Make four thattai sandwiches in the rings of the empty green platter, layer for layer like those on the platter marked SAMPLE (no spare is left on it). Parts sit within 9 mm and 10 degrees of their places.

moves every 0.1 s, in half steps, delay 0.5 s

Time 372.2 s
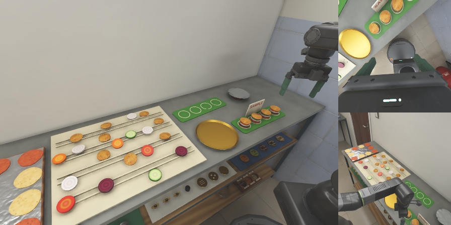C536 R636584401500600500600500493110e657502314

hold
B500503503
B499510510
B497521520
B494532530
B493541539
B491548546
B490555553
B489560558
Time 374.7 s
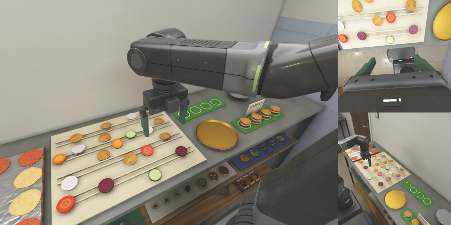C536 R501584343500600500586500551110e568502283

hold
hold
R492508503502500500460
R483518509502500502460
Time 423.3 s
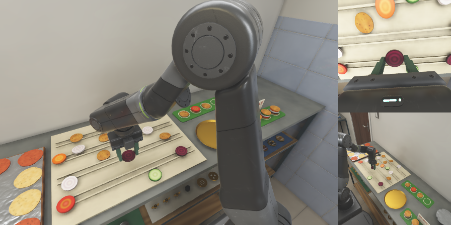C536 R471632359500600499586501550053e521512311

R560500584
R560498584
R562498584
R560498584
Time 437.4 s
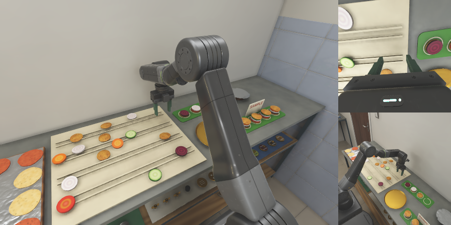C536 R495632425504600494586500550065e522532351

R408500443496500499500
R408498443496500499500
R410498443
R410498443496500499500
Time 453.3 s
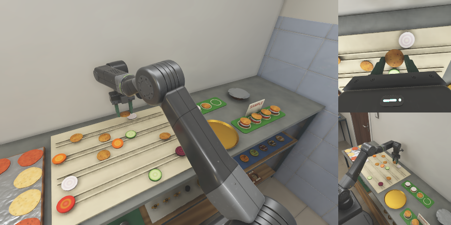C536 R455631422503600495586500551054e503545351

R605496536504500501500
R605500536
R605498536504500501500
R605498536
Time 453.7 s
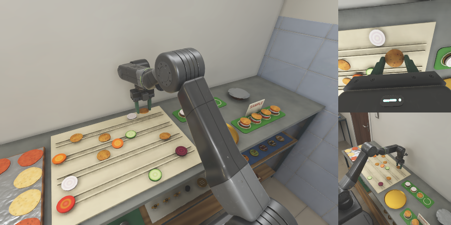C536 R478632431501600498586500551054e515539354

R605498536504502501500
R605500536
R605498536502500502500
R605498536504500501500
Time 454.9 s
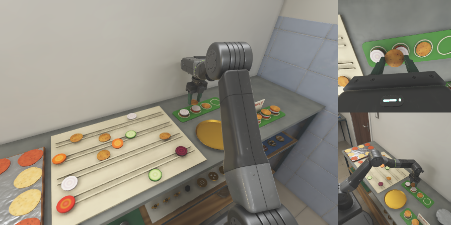C536 R544631456497600504587500550054e546538367

R549496515
R523498507
hold
R498496498502500500500
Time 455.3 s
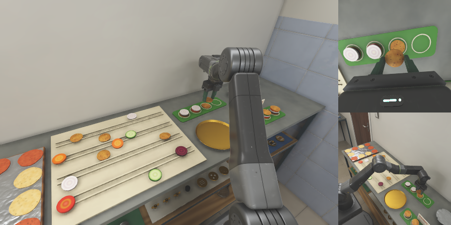C536 R569632464495600507586501550054e559545373

hold
R499498496
hold
B500499500
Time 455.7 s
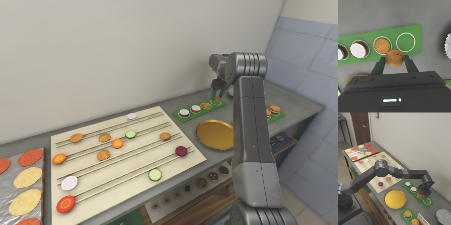C536 R577632468495600508586500550054e563547375

B500491500
B501478500
B501470500
B501475500
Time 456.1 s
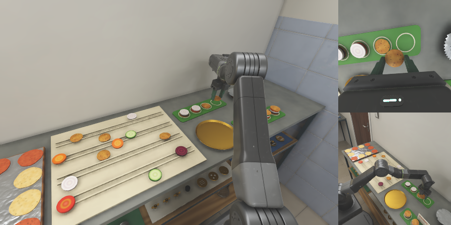C536 R577632468495599509586500550054e563547375

B501488500
hold
hold
R502498498
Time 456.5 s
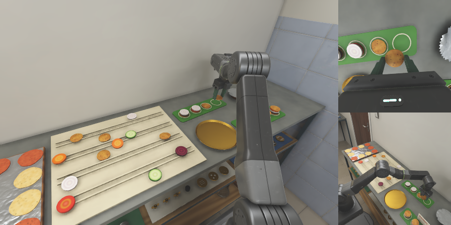C536 R584631472495599509586500550054e569547379

hold
hold
hold
R498498498
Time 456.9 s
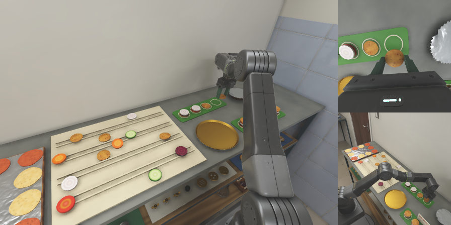C536 R586631473495599509586500550054e572547381

R495504505
R490510512
R486514516
R486516516
R488518514
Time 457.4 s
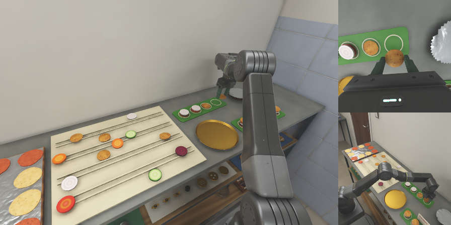C536 R586632474495599509586500550054e572547381

R490516514
R493514509
R497512505
R498506500
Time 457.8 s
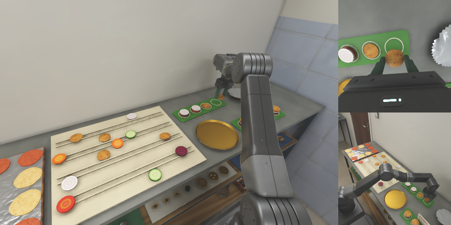C536 R584634477495600508586500550054e571552384

hold
hold
R500498498
hold
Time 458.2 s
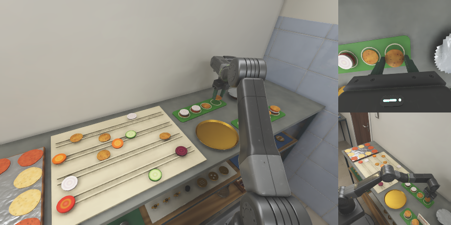C536 R583638480495600509586500550054e570555386

hold
R497498496
R495498497
hold
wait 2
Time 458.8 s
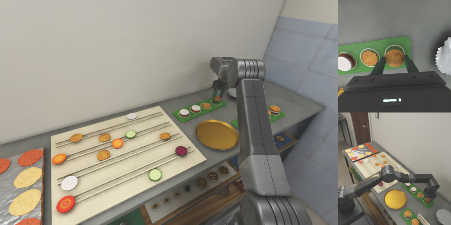C536 R582639480495600509586500550054e570556387

R502510498
R502520498
R502526498
R500526498
R500520498
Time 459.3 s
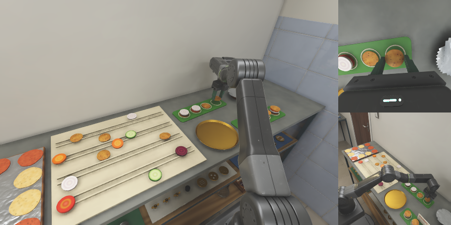C536 R582639480495599509586500550054e569556386

R499510496500500500513
R499502496
hold
hold
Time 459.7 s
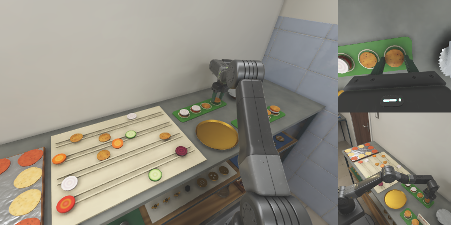C536 R582644480495600509586500550054e570558388

hold
hold
R500490498
R497478496
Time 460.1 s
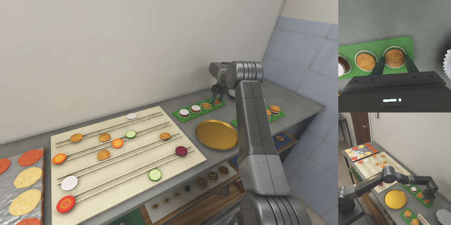C536 R582646480495600509586500550063e570558388

R494460489
R488448476
R474446451498500498500
R459454429
R450468415498500498500
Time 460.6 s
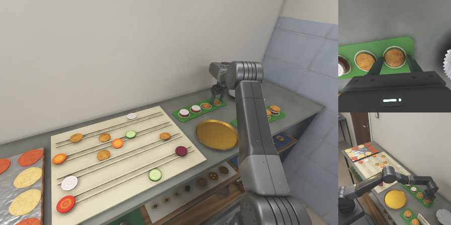C536 R582645480495600508586500550067e570558387

R449480409
R447490407498500498500
R445496405
R445498405496500499500
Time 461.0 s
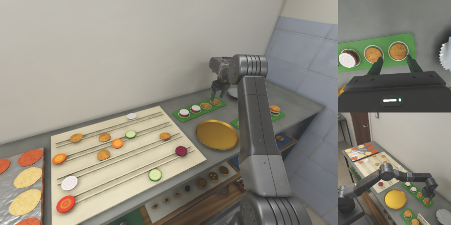C536 R578635473496600508586500550067e567545379

R447496405
R447498405
R447498405498500500500
R447498405496500499500
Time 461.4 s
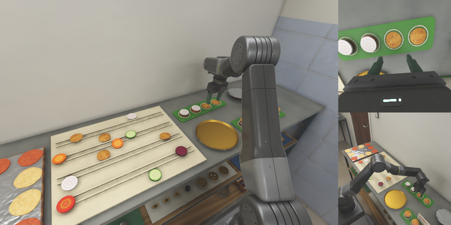C536 R567632453497600507586499550067e561530365

R447498405
R445498407
R447498407498500498500
R447500405496500499500
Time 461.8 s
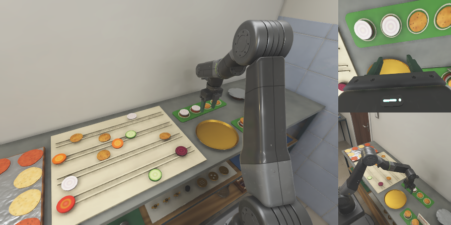C536 R555632433497600505586500550067e557520351

R447502405
R447504407498500500500
R447506407498500500500
R450510411496500499500
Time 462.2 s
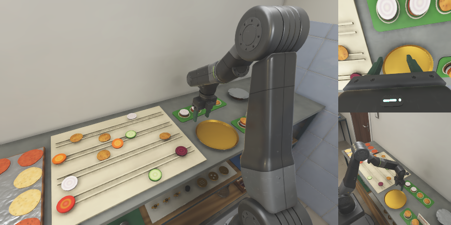C536 R544631412498600504587499550067e553513337

R455514418
R464518435
R474518451498500500500
R483514468
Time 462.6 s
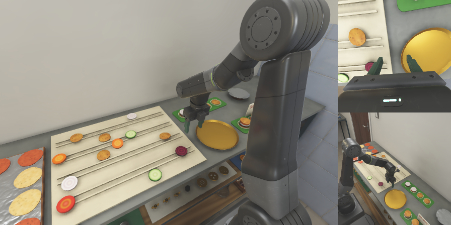C536 R532632392499600502587499550067e550509325

R491510483
R497504492
hold
hold
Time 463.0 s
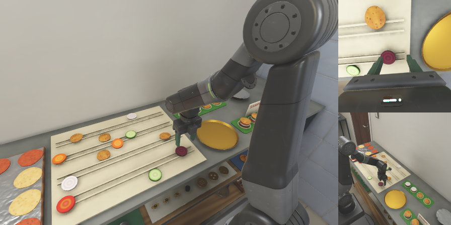C536 R523636376500600501587499550067e548508319

hold
hold
R500500500
R502500502
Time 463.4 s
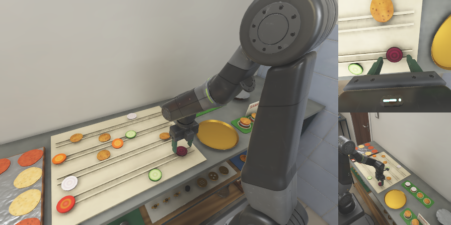C536 R521638372500600500587500550067e547508319

R502500502
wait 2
R500516500
R502530500
R502528500
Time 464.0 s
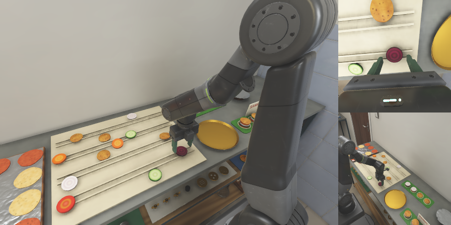C536 R521638373500600500587500550067e547508319

R502516500500500500488
R500508498
hold
R502500500
R502500500
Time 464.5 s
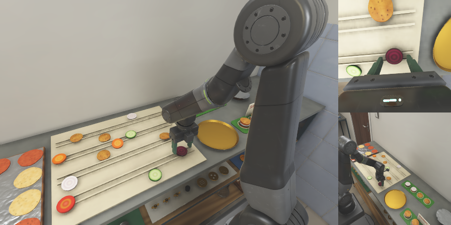C536 R521642373500600500587500550067e544510323

hold
hold
hold
R500498500500500502497
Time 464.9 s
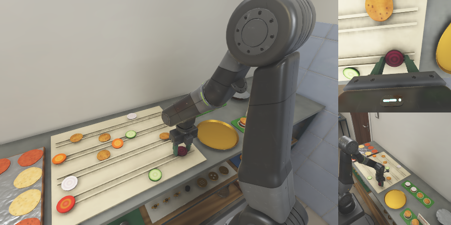C536 R521644373500600500587500550055e543510323

hold
R502498500500500500500
hold
hold
R500500498
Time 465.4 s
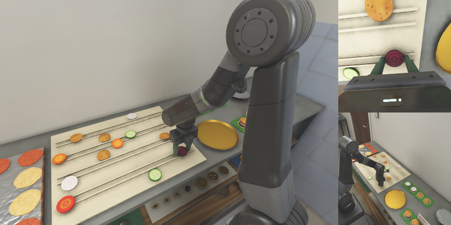C536 R521644373500600500587500550055e543510323

hold
hold
hold
hold
hold
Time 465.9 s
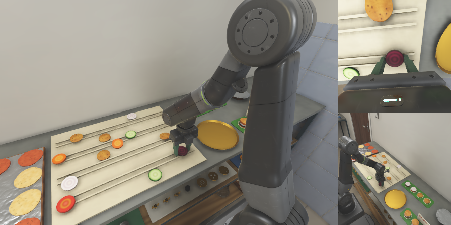C536 R521644373500600500587500550053e543510323

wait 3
R502494500
R502488500
R502480498
R502476498
R500478500
R500482500
hold
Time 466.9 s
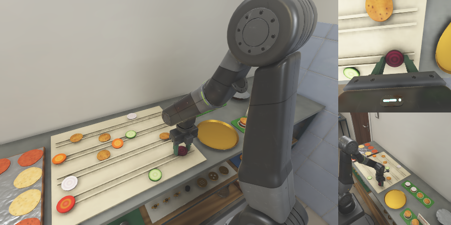C536 R521643373500600500587500550053e544510323

hold
hold
R505494505
R510486515
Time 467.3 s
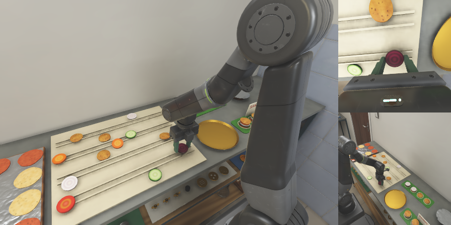C536 R521639373500600500587500550053e546508320

R519482531
R528480548
R538480565
R546484578
R551488583
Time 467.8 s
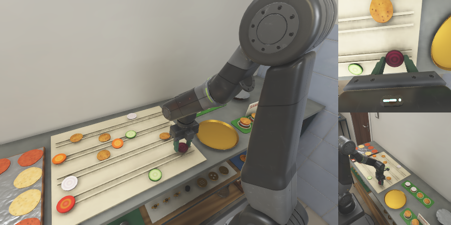C536 R522637374500600500587500550053e548508320

R552492585
R550496585
R550498585
R549498583
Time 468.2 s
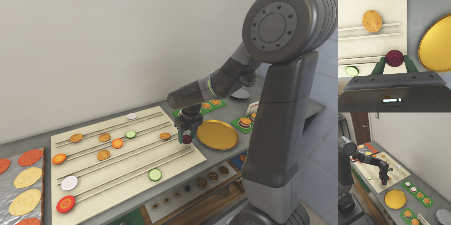C536 R527633383500600500587500550053e550508323

R549498583
R549498583
R549498583
R549498583
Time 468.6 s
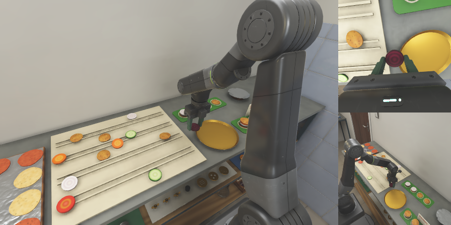C536 R539632405500600499587501550053e552513337

R549500583
R549500583
R549498583
R549498583
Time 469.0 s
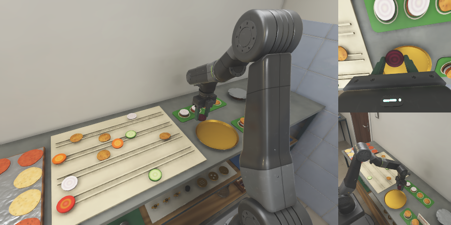C536 R550632424500600499587501550053e555520350

R549500583
R549504583
R549508583
R547514582
